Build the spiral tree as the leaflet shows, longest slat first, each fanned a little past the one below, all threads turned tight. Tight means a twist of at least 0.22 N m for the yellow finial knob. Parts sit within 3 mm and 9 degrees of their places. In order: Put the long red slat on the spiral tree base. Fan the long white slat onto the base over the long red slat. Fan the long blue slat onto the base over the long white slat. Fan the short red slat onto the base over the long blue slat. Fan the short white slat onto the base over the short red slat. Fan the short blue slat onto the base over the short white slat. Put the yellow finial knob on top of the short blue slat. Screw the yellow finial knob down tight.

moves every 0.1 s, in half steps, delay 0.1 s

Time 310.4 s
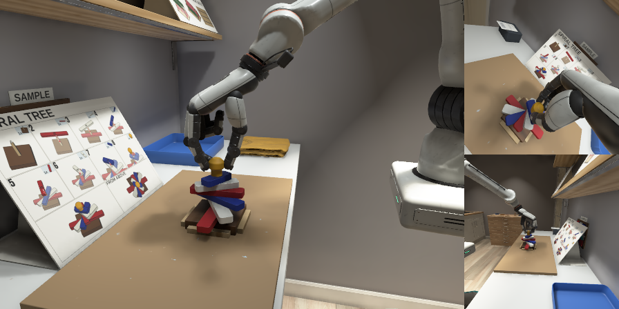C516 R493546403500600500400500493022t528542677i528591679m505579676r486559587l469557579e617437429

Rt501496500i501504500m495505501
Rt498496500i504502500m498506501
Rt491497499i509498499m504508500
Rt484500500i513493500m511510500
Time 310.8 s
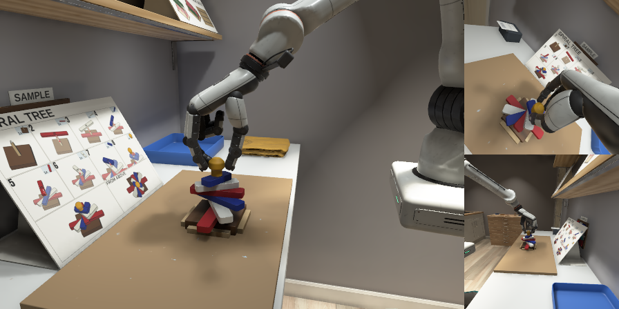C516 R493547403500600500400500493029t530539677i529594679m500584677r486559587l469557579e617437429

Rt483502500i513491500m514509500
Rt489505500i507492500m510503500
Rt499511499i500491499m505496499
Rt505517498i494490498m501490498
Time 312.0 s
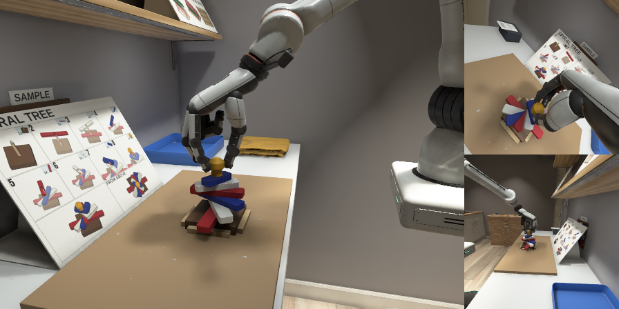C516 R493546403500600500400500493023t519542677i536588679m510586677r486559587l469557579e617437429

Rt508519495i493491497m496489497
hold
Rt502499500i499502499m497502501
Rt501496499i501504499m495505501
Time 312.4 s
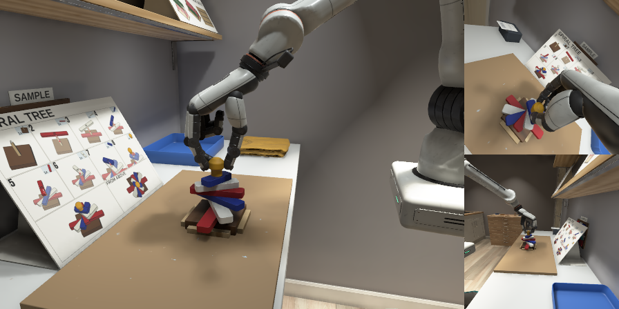C516 R493546403500600500400500493021t529542677i527591679m504578676r486559587l469557579e617437429

Rt500496499i502503499m496506501
Rt494496500i507500500m502508500
Rt487498500i512496500m509509500
Rt483501500i514492500m514510500
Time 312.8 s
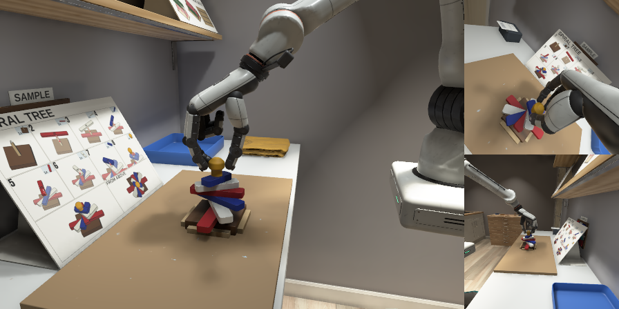C516 R493547403500600500400500493030t528538677i530594678m500585677r486559587l469557579e617437429

Rt487504500i510491500m512506500
Rt495509499i502491499m507499499
Rt503515498i496490498m502492498
Rt507518497i493490498m499489498
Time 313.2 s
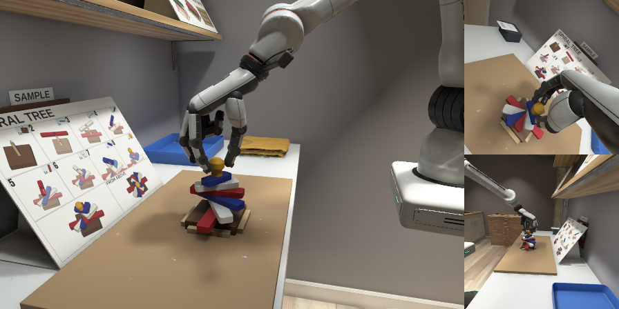C516 R493547403500600500400500493026t511541677i544584678m515594677r486559587l469557579e617437429

Rt510515498i494493499m498489498
hold
Rt511514497i494494498m496490497
Rt511515496i493494497m495490497
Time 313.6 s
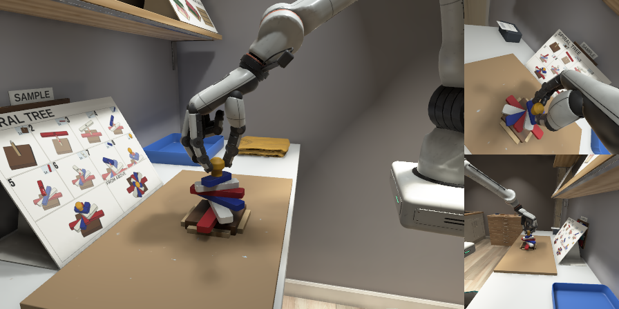C516 R493546403500600500400500493021t514544677i541583679m516589677r486559587l469557579e617437429

Rt512516495i492494496m494489496
Rt511517495i492494497m494489497
Rt510518495i492493497m495488497
Rt509519495i493492497m496489497
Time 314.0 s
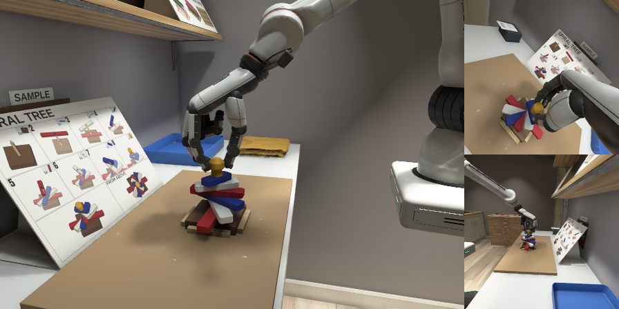C516 R493546403500600500400500493024t521542677i535588679m509585677r486559587l469557579e617437429

Rt507519495i495491497m497490497
Rt503500499i498501499m496500500
Rt502497500i500503500m495503501
Rt501496500i501504500m496505501
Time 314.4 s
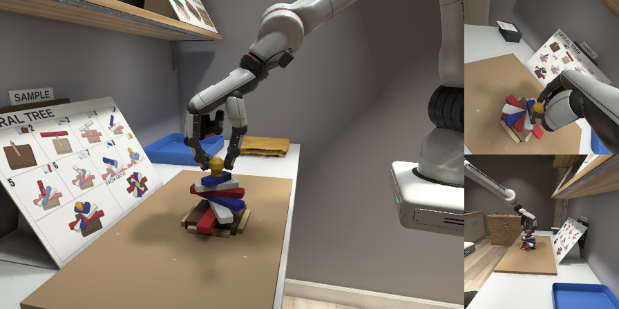C516 R493546403500600500400500493022t529542677i527591679m504579676r486559587l469557579e617437429

Rt497496500i505502500m500506501
Rt489497500i510498500m506509500
Rt483500500i514493500m512510500
Rt484503500i512490500m513508500
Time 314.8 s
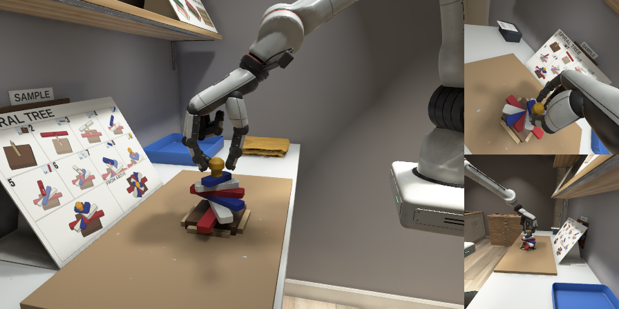C516 R493547403500600500400500493032t525537677i533594679m502587677r486559587l469557579e617437429

Rt492506499i506491499m509502499
Rt500512498i498491498m504495498
Rt506518497i493490498m500490498
Rt510515498m498488498
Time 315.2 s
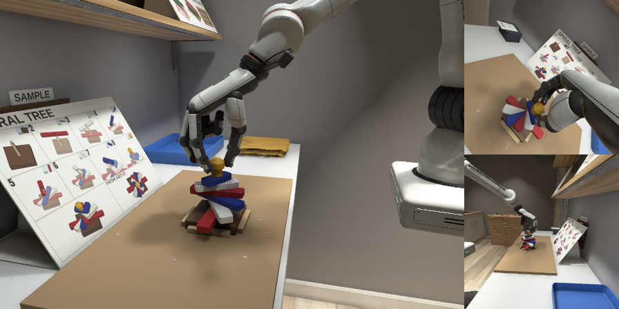C516 R493547403500600500400500493023t511543677i544583678m515592676r486559587l469557579e617437429

Rt510514498
Rt511514497i495494497m497490497
Rt511515496i493494497m496490497
Rt511516496i492494497m494490497
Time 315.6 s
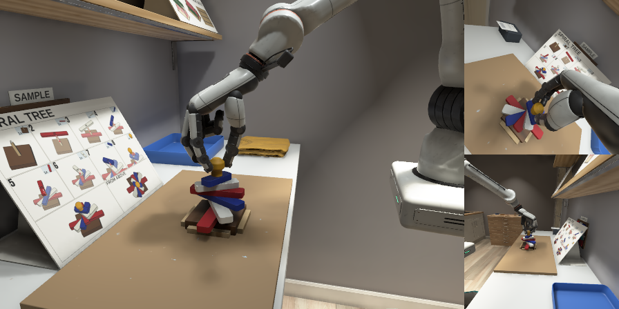C516 R493546403500600500400500493021t515543677i541583679m515588677r486559587l469557579e617437429

Rt511516495i492494497m494489497
Rt510517495i492493497m494489497
Rt510518495i492492497m496489497
Rt508519495i494491497m497489497
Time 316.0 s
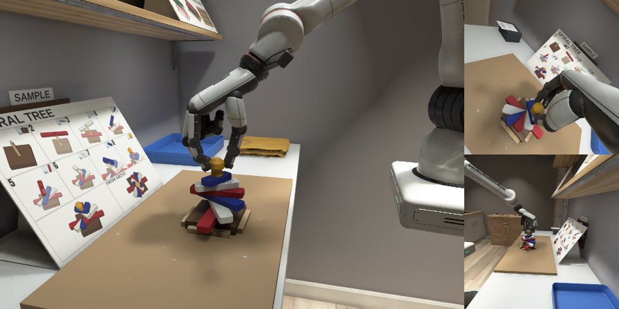C516 R493546403500600500400500493023t522542677i533589679m508584676r486559587l469557579e617437429

Rt504501500i497500500m497499501
Rt502498499i499502499m496502501
Rt502496500i500504500m495505501
R502500501t499497499i503503499m497505500
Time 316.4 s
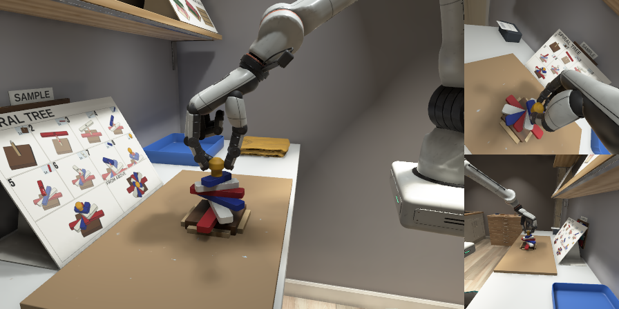C516 R493546403500600500400500493025t529540677i528592679m502581677r486559587l469557579e617437429

Rt493497500i508500500m503508500
Rt485499500i513495500m510509500
Rt483502500i513491500m514509500
Rt488505500i509491500m511505500
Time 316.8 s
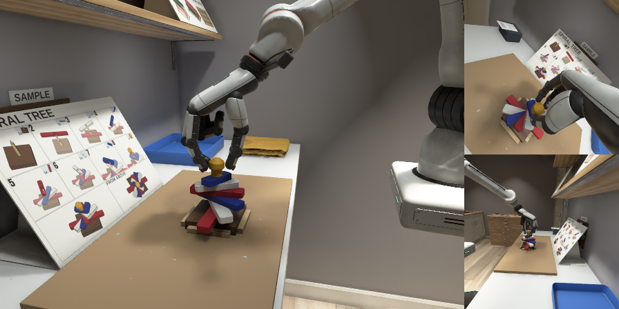C516 R493547403500600500400500493033t522537677i536593678m505589677r486559587l469557579e617437429

Rt497510499i501491499m506498499
Rt504516498i495490498m501491498
Rt507518497i493489498m499489498
Rt510514497i494492498m498490497
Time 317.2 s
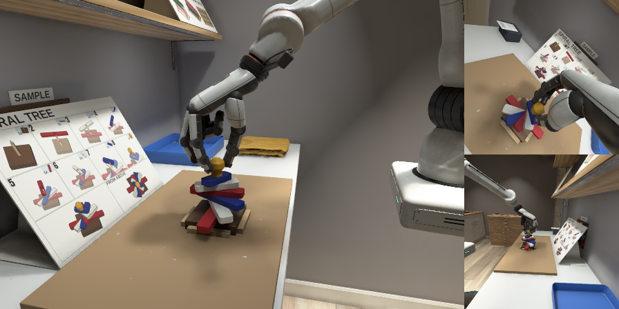C516 R493547403500600500400500493021t512544677i543582678m516591676r486559587l469557579e617437429

Rt511514497i494493498
Rt511514496i494494497m496490497
Rt511515496i493494497m495490497
Rt512516495i492494496m494489497
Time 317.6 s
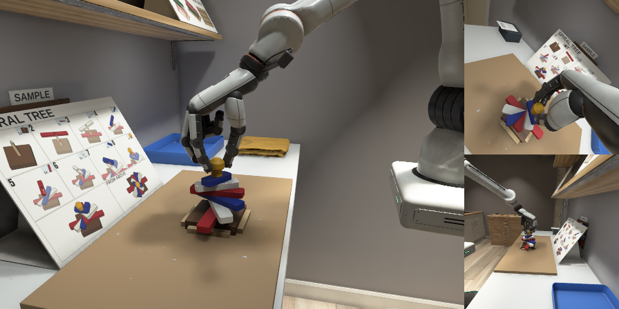C516 R493547403500600500400500493022t515543677i540584679m515588676r486559587l469557579e617437429

Rt511517495i491494497m494489497
Rt510518495i492493497m495489497
Rt508519495i493491497m496489497
Rt506519495m498490498
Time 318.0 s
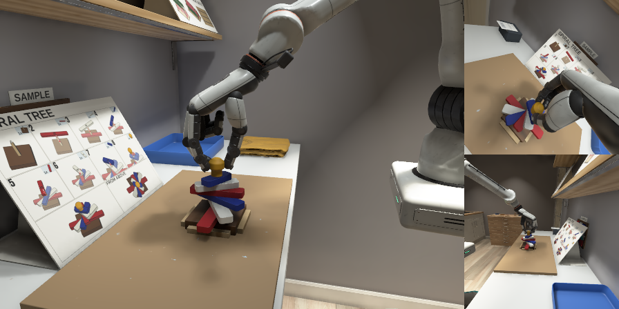C516 R493547403500600500400500493023t524542677i531590679m507582676r486559587l469557579e617437429

Rt503500499i498501499m497501501
Rt502496499i500504499m495504501
Rt501496500i502504500m496506501
Rt496497500i506501500m500507500
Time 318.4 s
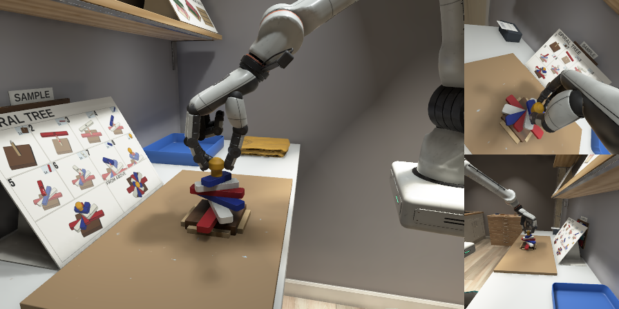C516 R493547403500600500400500493025t529540677i527593678m502581677r486559587l469557579e617437429

Rt488498500i511496500m508509500
Rt483501500i514492500m513510500
Rt485502500i511491500m513507500
Rt493507500i504492500m508501500
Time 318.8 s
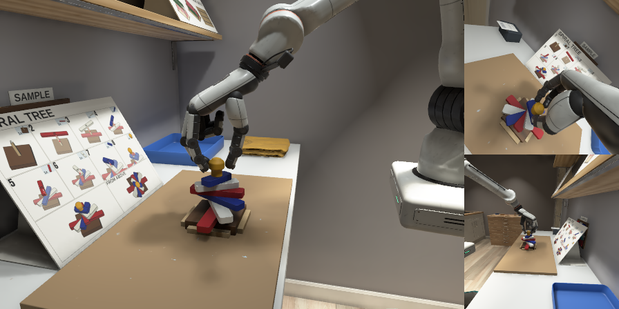C516 R493547403500600500400500493032t518538677i539590678m508591677r486559587l469557579e617437429

Rt502514499i497491499m503493499
Rt507519497i493489498m499489498
Rt510515497i494492498m498489497
Rt510514497
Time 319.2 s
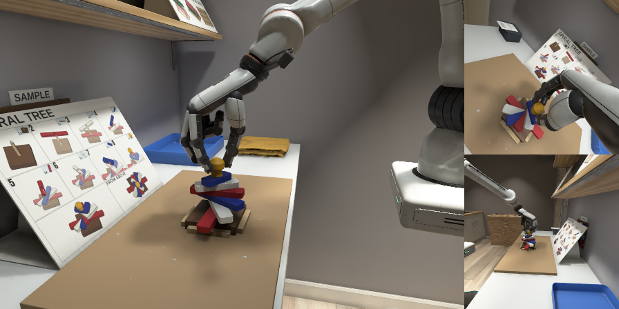C516 R493547403500600500400500493020t512545677i542583679m516590677r486559587l469557579e617437429

Rt511514497i494493498m497490497
Rt511515496i493494497m495490497
Rt512515496i492494497m494490497
Rt511517495i492494496m494489497
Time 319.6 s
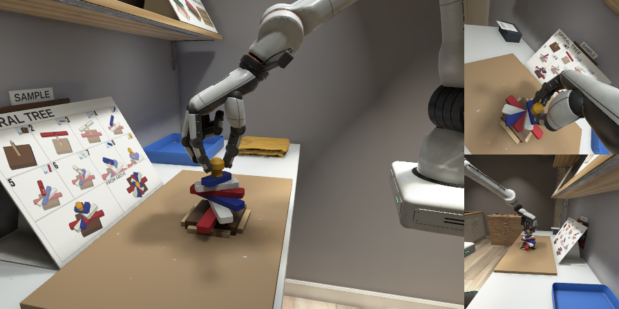C516 R493546403500600500400500493022t516543678i539585679m514588677r486559587l469557579e617437429

Rt511518495i492493497m495489497
Rt509518495i493492497m496489497
Rt508519495i494491497m497489497
Rt503500499i497500499m497499500
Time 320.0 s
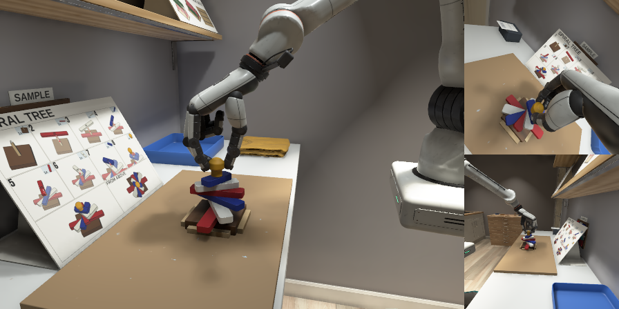C516 R493547403500600500400500493022t527542678i529591679m506581676r486559587l469557579e617437429

Rt502497499i499502499m495503501
Rt501496499i501504499m495505501
Rt498497500i504502500m498506501
Rt491498500i509499500m505508500
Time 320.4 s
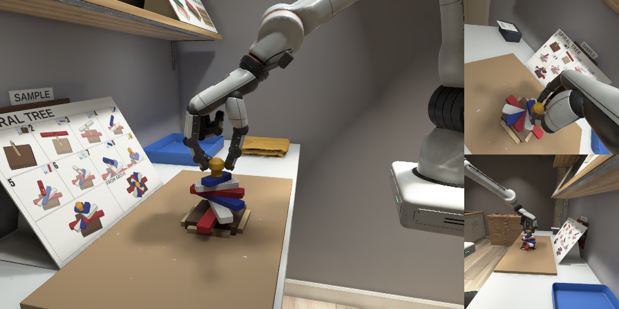C516 R493547403500600500400500493027t530540677i528593678m501582677r486559587l469557579e617437429

Rt484500500i513493500m511510500
Rt483502500i513491500m514508500
Rt490505500i507491500m510503500
Rt499511499i500491499m505496499
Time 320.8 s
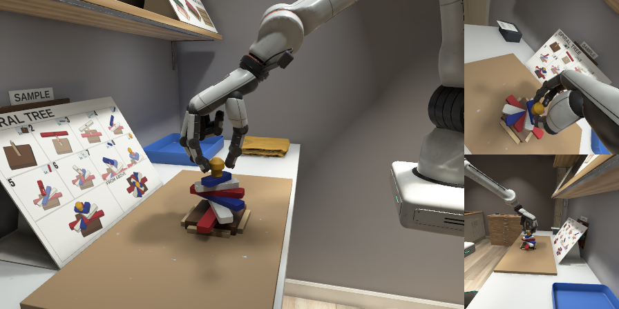C516 R493547403500600500400500493031t514538677i542588678m511593677r486559587l469557579e617437429

Rt505517498i494490498m501490498
Rt507518497i493490498m499489498
Rt510514497i494493498m498490497
Rt511514497m497490497
